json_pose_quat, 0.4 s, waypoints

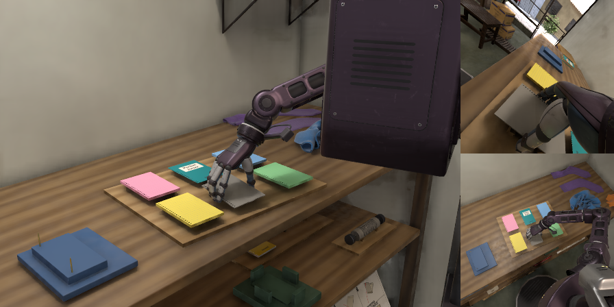R 390 -223 30, -2 3 -100, 42 91 2, 80, tips 13 -6 104, 18 87 105, 3 86 105, -11 85 102, -23 81 89. Base. Camera -64 638 484, 45 -82 -35, -88 -47 0
{"arm": {"position": [0.390, -0.223, 0.030], "rotation": [0.011, -0.215, -0.977, -0.011], "gripper": 0.080, "thumb": [0.013, -0.006, 0.104], "index": [0.018, 0.087, 0.105], "middle": [0.003, 0.086, 0.105], "ring": [-0.011, 0.085, 0.102], "little": [-0.023, 0.081, 0.089]}, "base": [0.000, 0.000, 0.000]}

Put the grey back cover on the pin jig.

{"arm": {"position": [0.390, -0.223, 0.026], "gripper": 0.081, "thumb": [0.013, -0.008, 0.104], "index": [0.018, 0.088, 0.105], "ring": [-0.011, 0.086, 0.102], "little": [-0.023, 0.083, 0.089]}}
